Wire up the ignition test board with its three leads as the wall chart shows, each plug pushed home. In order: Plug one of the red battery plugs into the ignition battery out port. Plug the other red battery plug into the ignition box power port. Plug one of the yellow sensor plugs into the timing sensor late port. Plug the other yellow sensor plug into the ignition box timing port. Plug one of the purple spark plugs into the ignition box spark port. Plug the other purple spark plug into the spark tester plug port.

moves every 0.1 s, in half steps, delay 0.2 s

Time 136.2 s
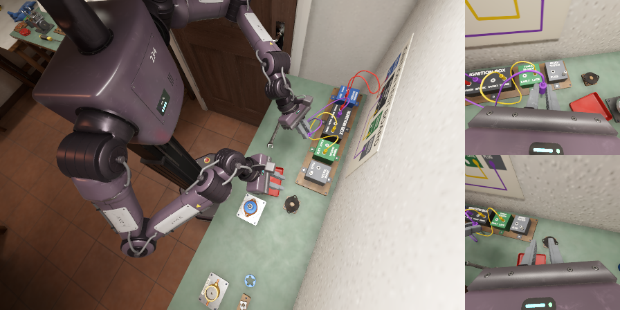C566 R515671292566575490485500401023e407655251 L545685335554571455436501424013e484623440

L532520425481494477500
L524526450484494480500
L517522473489496485500
L509516490494498492500
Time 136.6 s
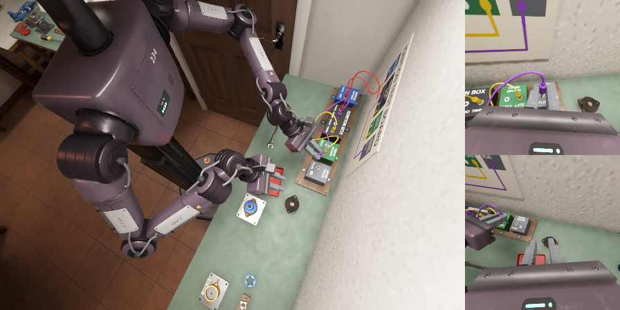C566 R515671291566575490485500401023e407655251 L552690318567555450440500420013e486631427

L505506497
L500502500499500498500
hold
hold
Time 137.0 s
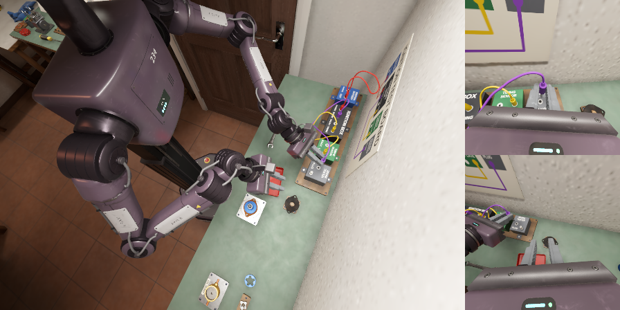C566 R515671292566575490485500401023e407655251 L554692317569551449441500420013e486633424

hold
L498504501
L497510503500500502500
L496514501
L498516501
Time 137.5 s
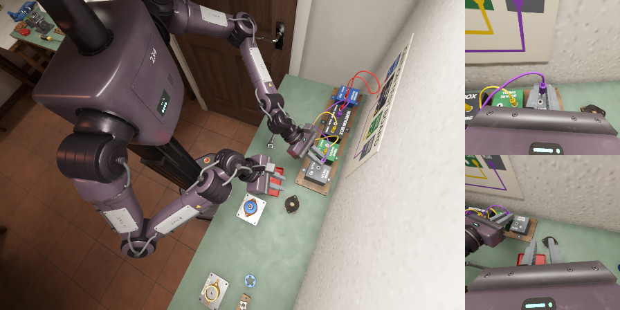C566 R515671291566575490485500401023e407655251 L554693317569551449440500420013e486634424

L498516501
L498514501
L498512501
L498510501
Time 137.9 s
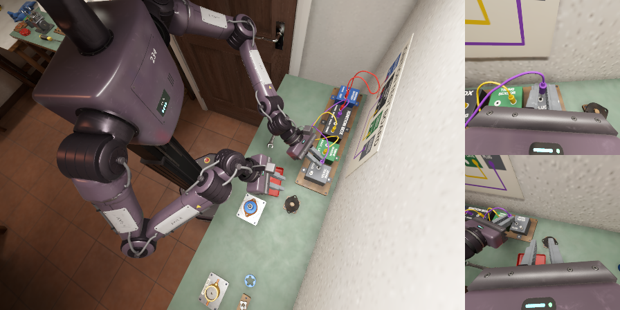C566 R515671291566575490485500401023e407655251 L554697317569551449441500420013e485635423

L498508501
L498508501
L498508501
L498506501
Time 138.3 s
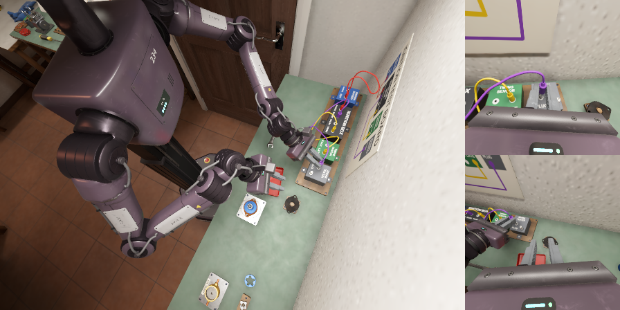C566 R515671291566575490485500401023e407655251 L554700317569551449440500420013e485636422

L498506501
hold
hold
hold
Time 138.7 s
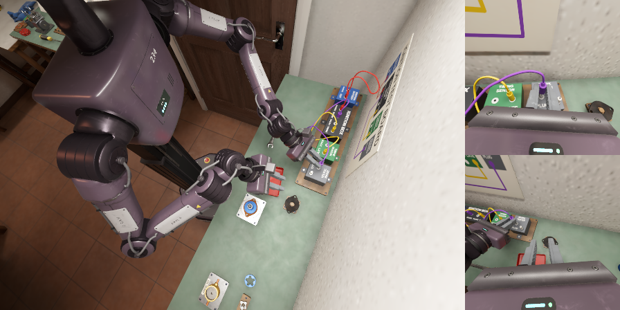C566 R515671292566575490485500401023e407655251 L554701317569551449441500420013e485636422

L496510501
L496522501
L495528503501500502500
L495536505505500503500
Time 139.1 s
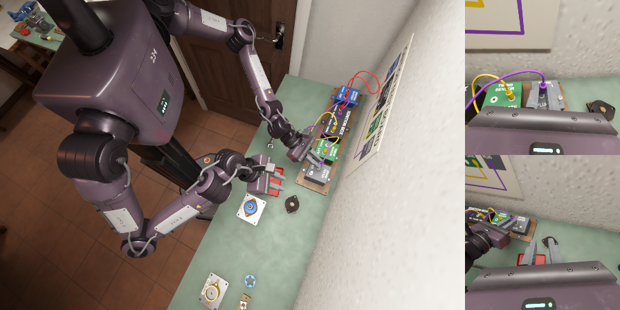C566 R514671292566575490485500401023e407655251 L554703317570550449441500419013e484637421

L494544507507502506500
L493548511508502508500
L493554513510502509500
L493560513512500511500
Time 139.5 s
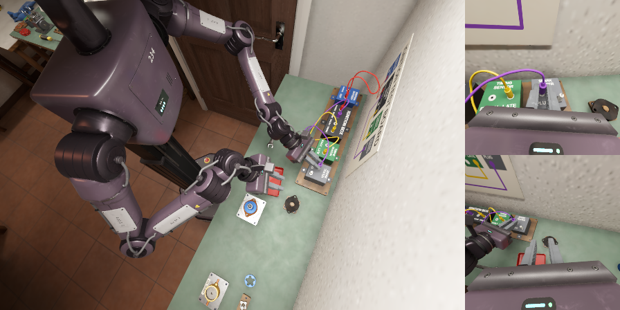C566 R514671292566575490485500401023e407655251 L554705317570550448440500420013e484638419

L492558515512500511500
L492548515
hold
hold
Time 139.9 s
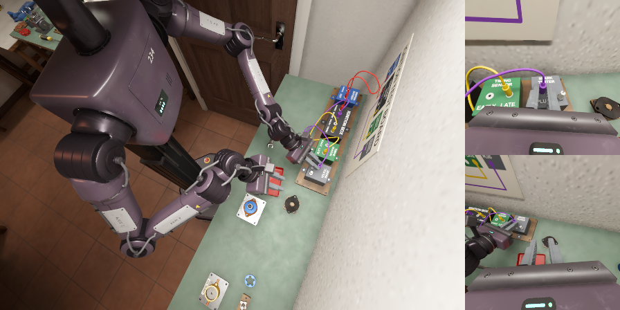C566 R514671291566575490485500401023e407655251 L554707317569551449440500420013e484638418

hold
L493538513508500508500
L493530511507500506500
L494520507505500505500
L495510505503498505500
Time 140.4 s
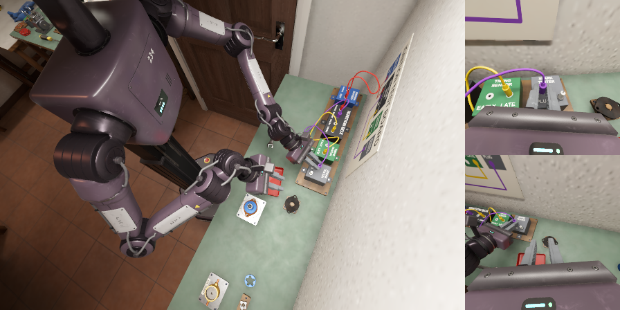C566 R514671291566575490485500401023e407656251 L554707317569551449440501420013e484638418

L495504503501498502500
L496500501500500502500
L496496501
L498492500498500500500
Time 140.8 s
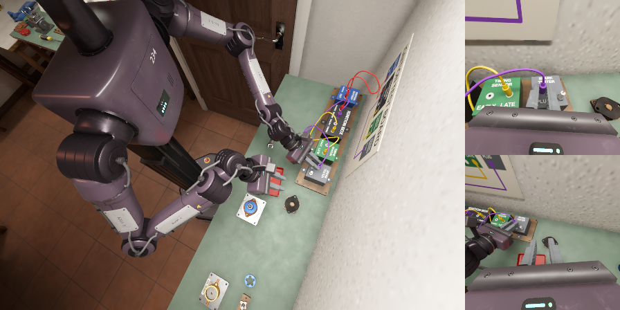C566 R515671292565575491486500401023e407656252 L554707317569551449441500420013e484638419

hold
hold
L498494500498500500513
L498496500
hold
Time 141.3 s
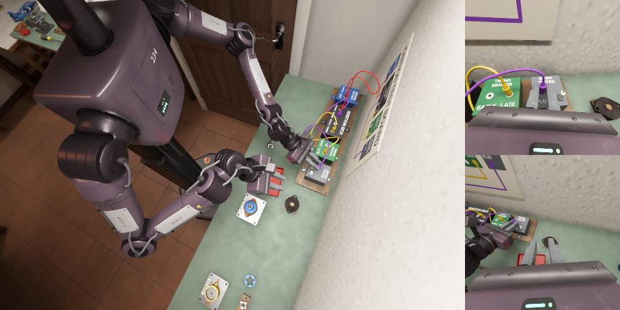C566 R515671292566575490485500401023e407655251 L554707317569551449441500420013e484638419

hold
hold
hold
L497502503
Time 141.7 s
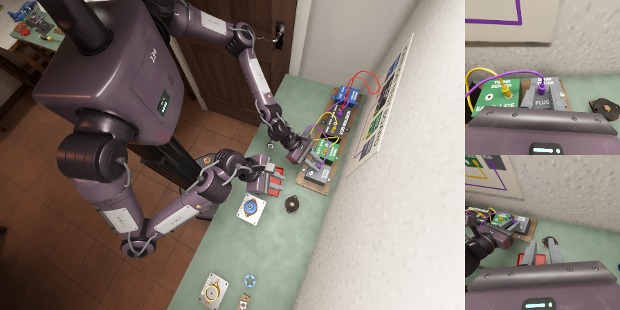C566 R514671291566575490485500401023e407655251 L554707316569551449440500420026e484638419

hold
hold
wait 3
L499498504
hold
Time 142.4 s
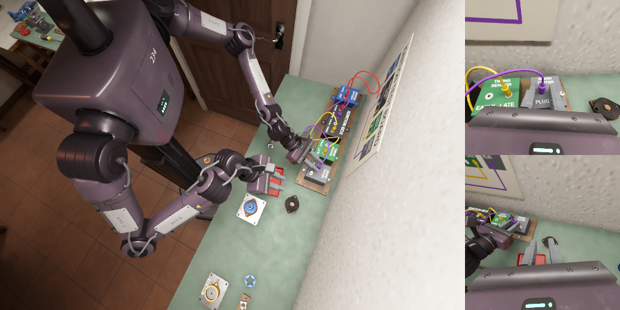C566 R515671291566575490485500401023e407655251 L554707317569551449441500420026e484638419

hold
hold
L490494508
L477488517
L464478532
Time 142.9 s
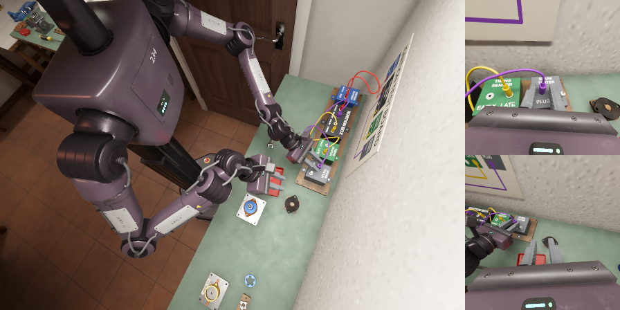C566 R515671291566575491485500401023e407655251 L554706317569551449441500420026e484638420

L452466546501500502500e494476558
L443454560506500510500
L439444568510500517500
L440438572516500520500
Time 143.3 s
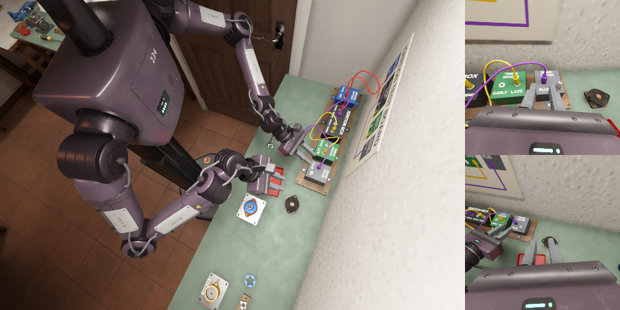C566 R515671291566575491486500401023e407656251 L544700327567554450441500420026e482633433

L444436573517500523500
L447440568517500523500
L453448561516500520500
L461456550513500515500
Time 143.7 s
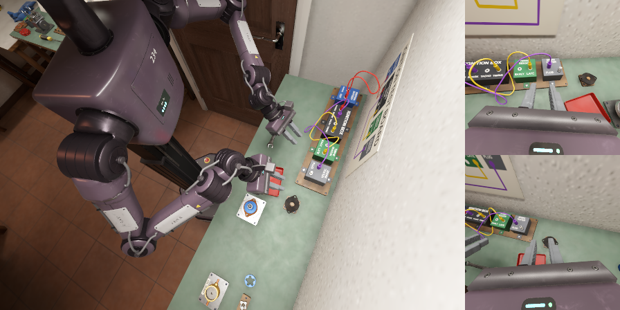C566 R514671292566575490485500401023e407656252 L531686342558570457441499419026e477622449

L468468540509500512500
L479478526508500510500
L488488516
L492494506
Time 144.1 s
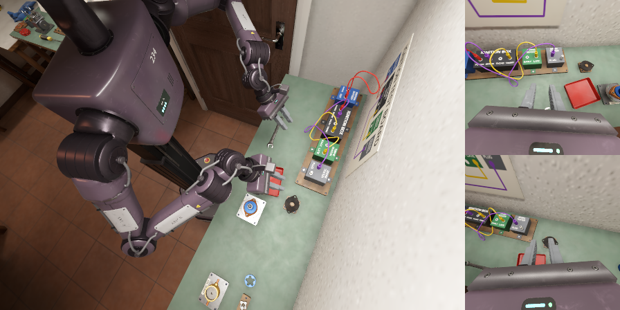C566 R515671292566575490485500401023e407656252 L524679351550578463441500420026e476616453

L495498503501498502500
hold
L500498498500500500500
hold
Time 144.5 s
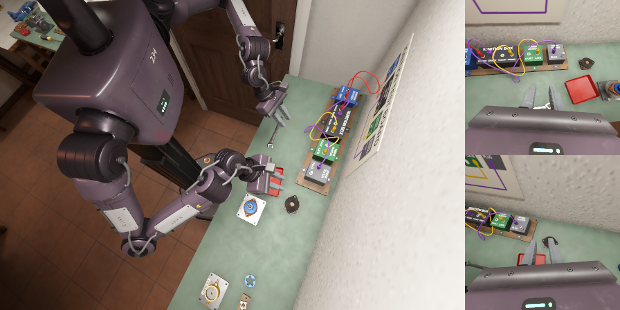C566 R515671292566575490485500401023e407656252 L524678352549579464441500419026e476616453

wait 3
L496498499
L497498497
hold
hold
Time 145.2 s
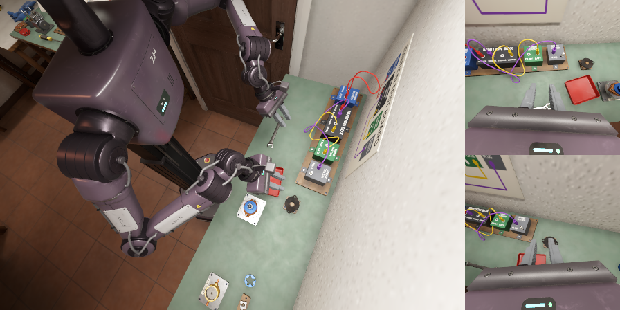C566 R515671292566575490485500401023e407656252 L524678352549579464441500419026e476616453

hold
hold
hold
hold
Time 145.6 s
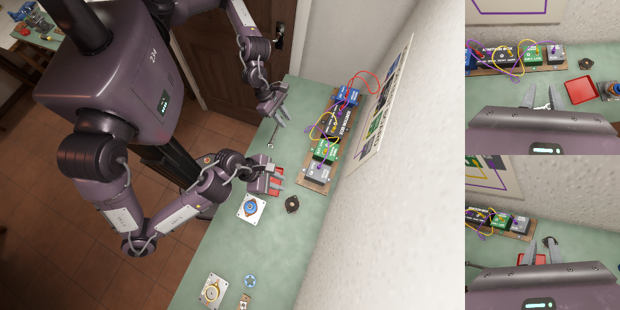C566 R515671292566575490485500401023e407656252 L524678352549579464441500419026e476616453

hold
hold
hold
hold
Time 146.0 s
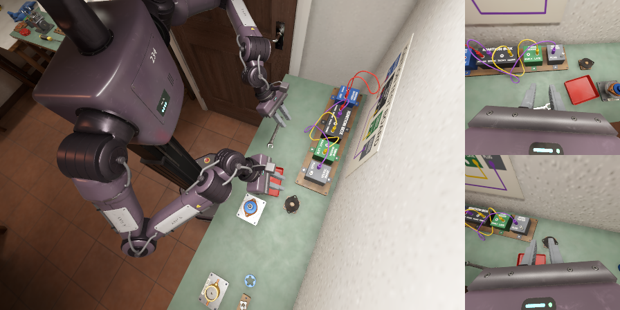C566 R515671292566575490485500401023e407656252 L524678352549579464441500419026e476616453

done
